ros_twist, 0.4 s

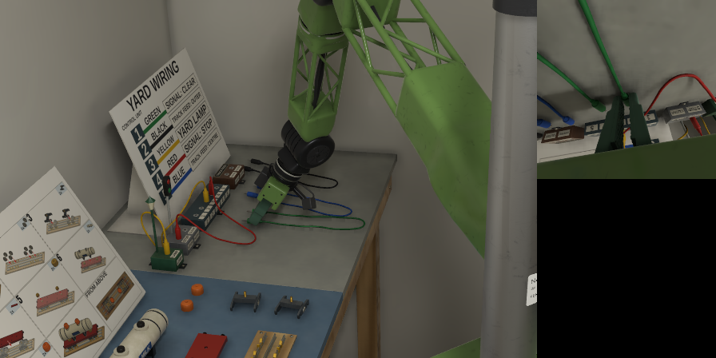R 989 -27 4, 36 41 -83, -75 66 0, 11. Base. Camera -586 689 945, 81 -39 -44, -46 -88 -7

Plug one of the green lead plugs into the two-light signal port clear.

twist: {linear: {x: 0.000, y: 0.000, z: 0.007}, angular: {x: 0.00, y: 0.00, z: 0.00}}
gripper: {position: 0.000}
cmd_vel: {linear: {x: 0.000, y: 0.000}, angular: {z: 0.000}}
